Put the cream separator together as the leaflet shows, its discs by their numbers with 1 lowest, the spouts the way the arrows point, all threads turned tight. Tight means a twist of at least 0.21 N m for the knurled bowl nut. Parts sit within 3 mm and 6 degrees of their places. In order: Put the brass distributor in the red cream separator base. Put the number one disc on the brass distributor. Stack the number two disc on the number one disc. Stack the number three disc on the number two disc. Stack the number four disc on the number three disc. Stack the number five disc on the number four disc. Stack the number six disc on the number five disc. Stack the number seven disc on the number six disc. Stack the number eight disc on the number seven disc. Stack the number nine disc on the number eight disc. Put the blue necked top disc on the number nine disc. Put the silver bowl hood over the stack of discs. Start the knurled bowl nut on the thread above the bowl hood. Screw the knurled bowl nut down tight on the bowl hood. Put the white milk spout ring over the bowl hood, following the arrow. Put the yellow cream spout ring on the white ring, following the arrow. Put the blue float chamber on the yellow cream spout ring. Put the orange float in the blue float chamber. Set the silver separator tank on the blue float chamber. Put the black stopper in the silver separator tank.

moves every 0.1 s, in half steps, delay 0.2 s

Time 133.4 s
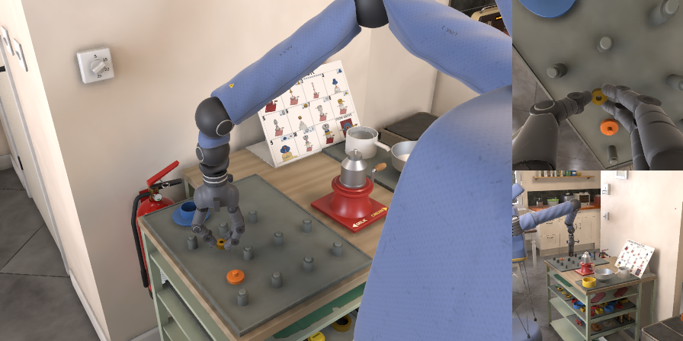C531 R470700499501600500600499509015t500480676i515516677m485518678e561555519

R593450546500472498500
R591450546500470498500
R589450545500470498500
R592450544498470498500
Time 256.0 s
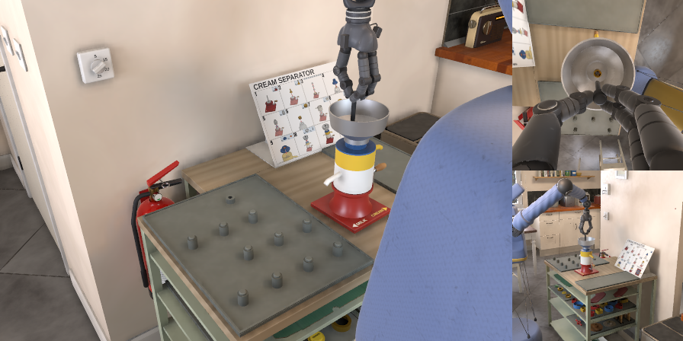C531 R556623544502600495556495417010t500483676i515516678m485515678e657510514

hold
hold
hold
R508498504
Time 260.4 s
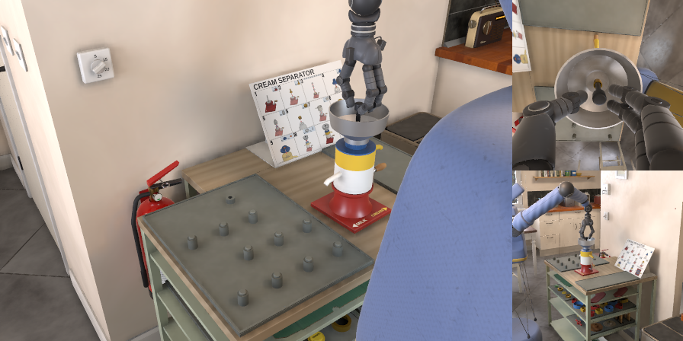C531 R560631547502600494556494417034t500471676i515527678m485528678e660515517

R499418488t500496500i500504500m500504500e504464472
R502414460t500487500i500513500m500512500e514458463
R508426428t500480500i500520500m500520500e526464463
R512450405t500475500i500525500m500525500e536478470
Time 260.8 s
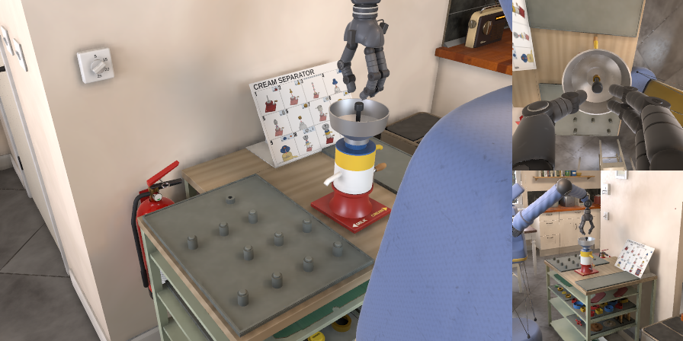C531 R560616544501600495556495417043t500466677i515532678m485532678e662507511

R512470395t500474500i500527500m500527500e537488476
R512482393t500476500i500527500m500527500e535494480
R512486399t500481499i500519499m500519499e533494484
R509488412e527496488
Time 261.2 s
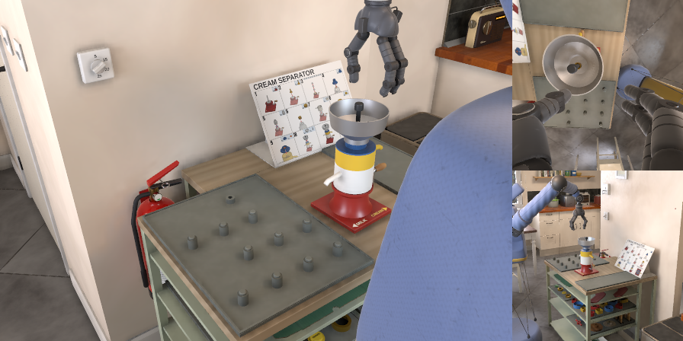C531 R563609523501600495556496417107t500435677i515564679m485564679e669503504

R506492430t500494500e521500491
R503494452t500498500i500502500m500502500e514502495
R502496470e512502499
R501496484
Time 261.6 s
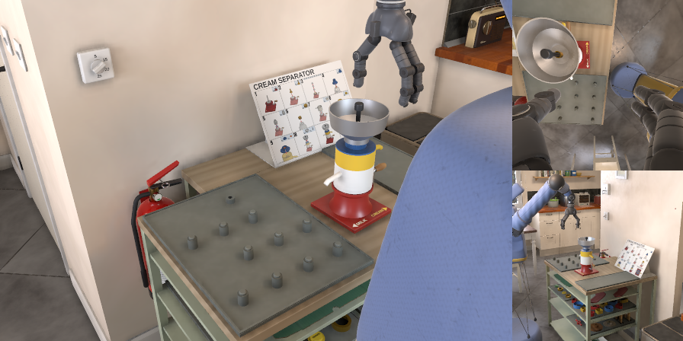C531 R565607509501600495556495417128t500423677i515574678m485574678e673501502

hold
hold
hold
hold
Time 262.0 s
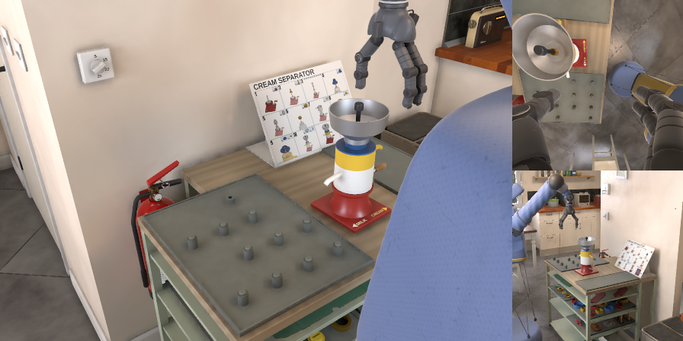C531 R566607507502600495556495417129t500424676i515575678m485575678e673501501

hold
hold
hold
hold
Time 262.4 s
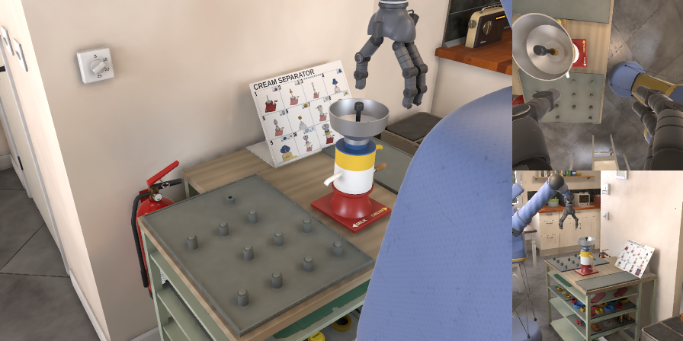C531 R566607507502600494556494417129t500424676i515575678m485575678e673501501

hold
hold
hold
hold
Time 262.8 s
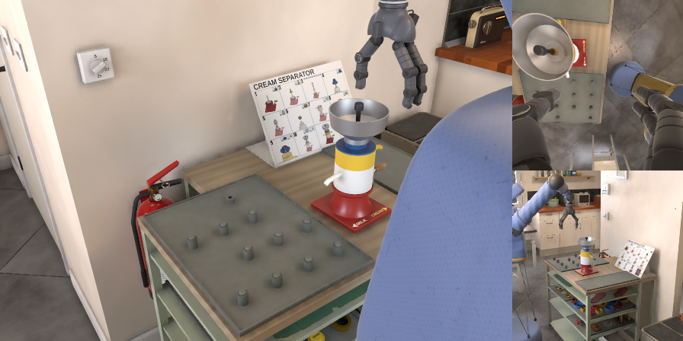C531 R566607507502600494556494417129t500424676i515575678m485575678e673501501

done
